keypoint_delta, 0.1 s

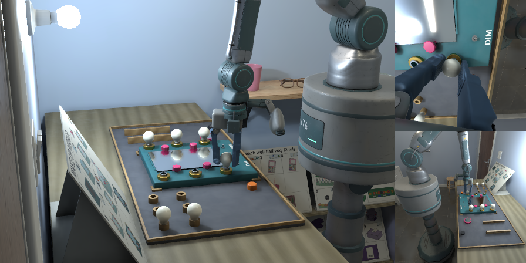R 106 595 1425, 0 100 1, 100 0 -9, 32. Base. Camera 663, 0 34 94, 100 -1 0

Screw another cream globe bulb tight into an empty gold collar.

R497501493511500520487500476 B500500500
